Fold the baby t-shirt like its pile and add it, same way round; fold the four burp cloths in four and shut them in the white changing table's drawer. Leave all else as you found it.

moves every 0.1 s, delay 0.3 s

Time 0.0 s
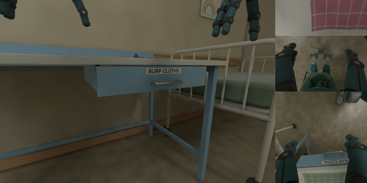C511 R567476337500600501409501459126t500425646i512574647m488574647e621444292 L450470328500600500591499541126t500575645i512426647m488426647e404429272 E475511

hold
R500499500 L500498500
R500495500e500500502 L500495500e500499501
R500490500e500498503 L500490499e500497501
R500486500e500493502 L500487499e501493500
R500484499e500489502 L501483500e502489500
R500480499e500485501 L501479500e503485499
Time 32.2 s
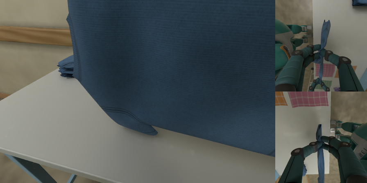C535 R550488276500600501477501403000t500495642i512507644m488508644e615447243 L494474290500600500524500597000t500505642i512492645m488495644e420425293 E514535

R498480490 L497482490
R497482490e499487496 L497484490
R498490494 L499490494
R499497498
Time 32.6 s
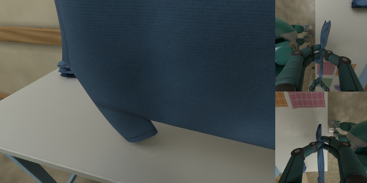C535 R549480272500600501477501403000t500495642i512507644m488508644e614442242 L493466286500600500524500597000t500505642i512492645m488495644e420421291 E514535

L500500500
hold
hold
hold
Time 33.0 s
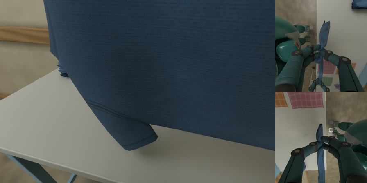C535 R548476270500600500477500403000t500495642i512507644m488508644e614439241 L492462284500600500524500597000t500505642i512492645m488495644e420419290 E514535

hold
hold
hold
hold
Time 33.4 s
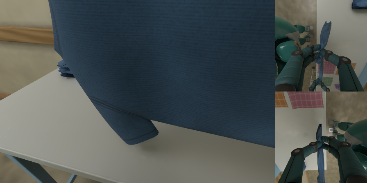C535 R548476270500600500477500403000t500495642i512507644m488508644e614439241 L492462284500600500524500597000t500505642i512492645m488495644e420419290 E514535

hold
hold
hold
hold
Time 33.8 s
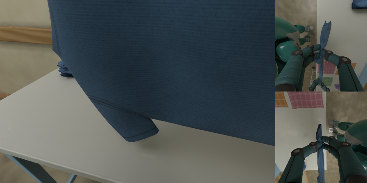C535 R548476270500600500477500403000t500495642i512507644m488508644e614439241 L492462284500600500524500597000t500505642i512492645m488495644e420419290 E514535

hold
hold
hold
hold
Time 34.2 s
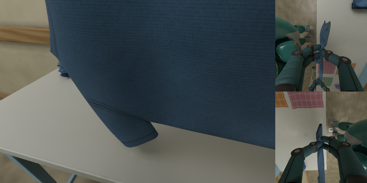C535 R548476270500600500477500403000t500495642i512507644m488508644e614439241 L492462284500600500524500597000t500505642i512492645m488495644e420419290 E514535

hold
hold
hold
hold
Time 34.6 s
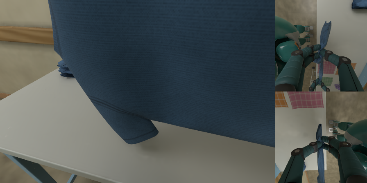C535 R548476270500600500477500403000t500495642i512507644m488508644e614439241 L492462284500600500524500597000t500505642i512492645m488495644e420419290 E514535

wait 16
R500500499
R499502495 L499502495
R498504491 L498504491
R498505492 L498505492
R499506495 L498506495
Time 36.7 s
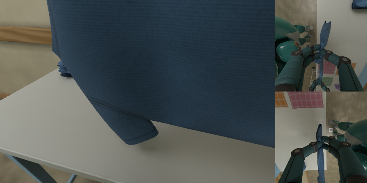C535 R548476270500600500477500403000t500495642i512507644m488508644e614439241 L492462284500600500524500597000t500505642i512492645m488495644e420419290 E514535

R500508500 L500508500
R501509504 L501510504
R502511507 L502511507
R503513510 L503512510
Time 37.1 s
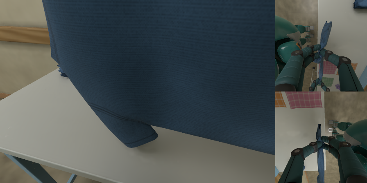C535 R548478267500600501477501403000t500495642i512507644m488508644e615439240 L492464280500600500524500597000t500505642i512492645m488495644e419419290 E514535

R503514512 L503513512
R503514513 L503514513e501505503
R503514513 L503514513
R503515513 L503514513
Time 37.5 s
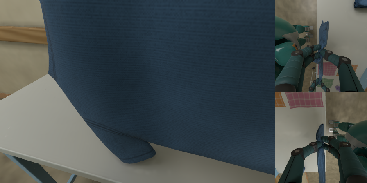C535 R548483270500600500477500403000t500495642i512507644m488508644e615442241 L492469283500600500524500597000t500505642i512492645m488495644e419421291 E514535

R504516514 L503516514
R504516515 L504517515
R504517516 L505517516
R504518517 L504517517
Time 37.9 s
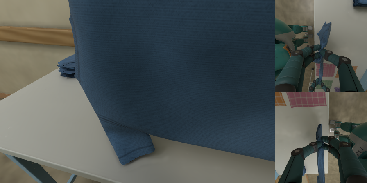C535 R550489275500600500477500403000t500495642i512507644m488508644e615447243 L494475289500600500524500597000t500505642i512492645m488495644e420425293 E514535

R505519518 L504518518
R505519518 L504519518
R504518517 L505519518
R504518518e497507504 L505518518
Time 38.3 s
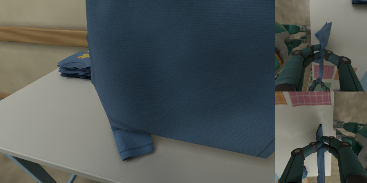C535 R551497282500600500477500403000t500495642i512507644m488508644e615452245 L495483296500600500524500597000t500505642i512492645m488495644e421429296 E514535

R505519518e497507504 L504518517
R505518517 L504518517
R504518516501500500500 L504519517
R504517517 L504517517501500499500
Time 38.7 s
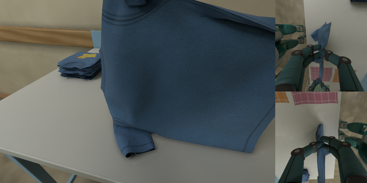C535 R553505290500600500477500403000t500495642i512507644m488508644e614456247 L497491304500600500524500597000t500505642i512492645m488495644e423434298 E514535

R504518516502500499500 L504518516502500499500
R504518516 L504518516
R504518516502500500500 L504518516502500500500
R504518516502500500500 L505518516
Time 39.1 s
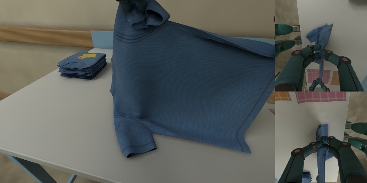C535 R555513298500600500477500403000t500495642i512507644m488508644e612460249 L499499312500600500524500597000t500505642i512492645m488495644e426439300 E514535

R505518516 L505517516501500499500
R504518517502500499500 L504517517502500499500
R504518517 L504518516
R504518516502500500500 L504518516
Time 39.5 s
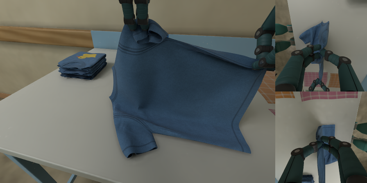C535 R557521305501600503477503403000t500495642i512507644m488508644e610465251 L501507319500600503524497597000t500505642i512492645m488495644e428444302 E514535

R504518516 L504518516501500500500
R504517516502500499500 L504518517502500499500
R504517516502500499500 L504518516502500499500
R504517516502500499500 L504517516503500499500
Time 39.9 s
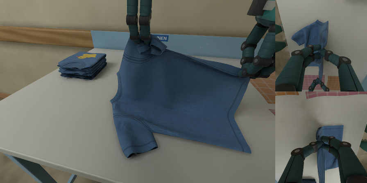C535 R559529312501600505477505403000t500495642i512507644m488508644e608469253 L503515326501600504524496597000t500505642i512492645m488495644e431449303 E514535

R504517517503500499500 L504517516503500499500
R504517516503500500500 L504517516503500500500
R505517516503500500500 L504517517
R504517516503500499500 L504517516502500499500
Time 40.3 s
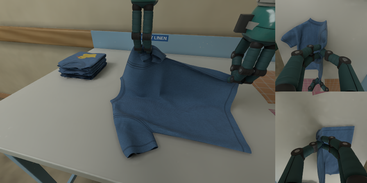C535 R561536320502600507477507403000t500495642i512507644m488508644e604473256 L505523333502600507524493597000t500505642i512492645m488495644e434454304 E514535

R504517517503500499500 L504516516503500499500
R504516517503500499500e491505506 L504516516503500499500
R505516516 L504517516503500499500
R504515515502500500500 L504516515
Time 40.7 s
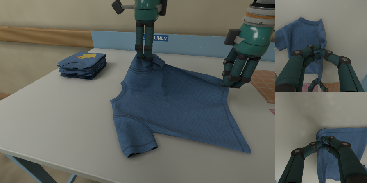C535 R562544327503599511477511403000t500495642i512507644m488508644e601477258 L506531341502599510524489597000t500505642i512492644m488495644e438459305 E514535

R502509509502500500500 L502509510
R501503503 L501503503501500500500
hold
hold
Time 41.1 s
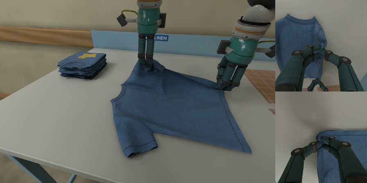C535 R564551334503599514477514404000t500495642i512507644m488508644e597480260 L508538348503599514524486596000t500505642i512492644m488495644e442464305 E514535

hold
hold
R500501501 L500501501
R501504504 L502507507
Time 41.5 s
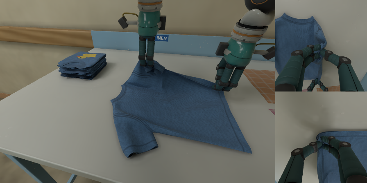C535 R564552335503599515477515404000t500495642i512507644m488508644e596481261 L508538348503599515524485596000t500505642i512492644m488495644e443464305 E514535

R502508508 L503514513
R502509508 L504515513
R501507507 L503512510
R501504505 L502508506
R500503503 L501505502
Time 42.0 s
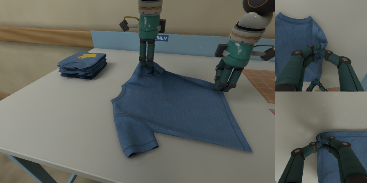C535 R565554337503599514477515404000t500495642i512507644m488508644e594482262 L509542351503599514524485596000t500505642i512492644m488495644e446467305 E514535

L500502498
R500500499 L498500495
R499499498 L497499491
R499499497 L497498488
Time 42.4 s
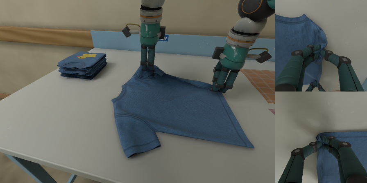C535 R565556339503599514477515404000t500495642i512507644m488508644e592483263 L510545354503599514524485596000t500505642i512492644m488495644e449470304 E514535

R500500497 L497499487
R500500496 L497501487
R499500496 L496503486e491495501
R499499496 L496504485
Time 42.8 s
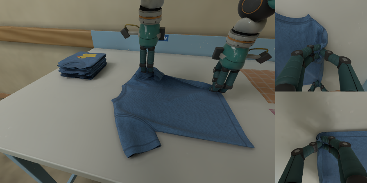C535 R565556338503599514477515404000t500495642i512507644m488508644e592483262 L509545351503599515524485596000t500505642i512492644m488495644e445469304 E514535

R499499496 L497505486
R499500496 L496506487
R499500497 L497506488
R499500498 L497506490
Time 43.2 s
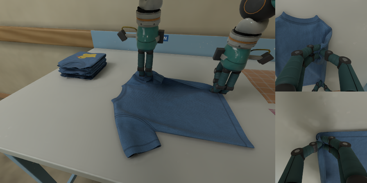C535 R565556336503599515477515404000t500495642i512507644m488508644e594483261 L507546345504599515524485596000t500505642i512492644m488495644e441467305 E514535

R500500498 L498508491
R500501497 L498509491
L498510492
R499501498 L498510493
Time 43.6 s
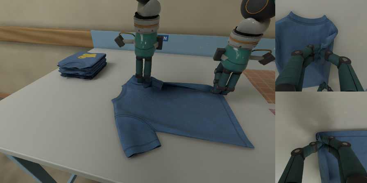C535 R564556335503599515477515404000t500495642i512507644m488508644e595483261 L506549339503599515524485596000t500505642i512492644m488495644e438467305 E514535

L499507496
hold
hold
hold
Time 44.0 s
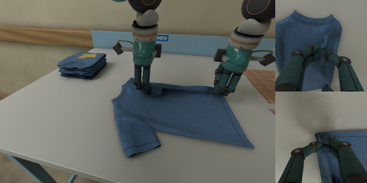C535 R564556334503599515477515404000t500495642i512507644m488508644e596483260 L505553336503599515524485596000t500505642i512492644m488495644e437469305 E514535

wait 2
R500500499498500500500 L500501498498500500500
R499500498496500501500 L499503496496500501500
R499501497496500501500 L499504496495500501500
R499501497496500501500 L499504496496500501500
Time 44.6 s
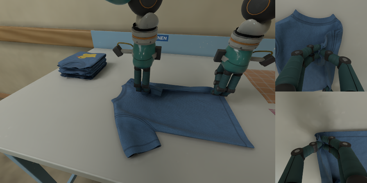C535 R564556334503599514477515404000t500495642i512507644m488508644e596483260 L505554335503599514524485596000t500505642i512492644m488495644e437469305 E514535

R500500497t500517490i500486493m500485493 L499502496t500483491i500516493m500513494
R499500498t500501499i500499499m500498499 L499501497t500499499i500502499m500500499
R500500497t500489503i500508502m500508502 L499500498t500512504i500492502m500490503
R499500497t500487504i500510503m500509503 L499500498t500512504m500489503
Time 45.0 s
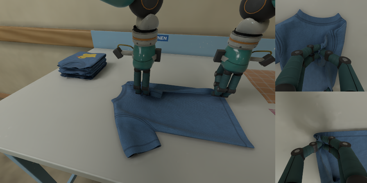C535 R564556332502600508477508403000t500495642i512507644m488508644e594483261 L505555333502600508524492597000t500505642i512492645m488495644e438471305 E514535

R499500497t500484503i500513502m500512502 L499500498t500516504i500488502m500486503
R499501497t500492502i500507501m500506501 L499500497t500507501i500494501m500494501
R500500497t500495500i500505500m500505500 L499500497t500506500i500493500m500494500
R499500497t500497500i500503500m500504500 L499500498i500497500m500498500
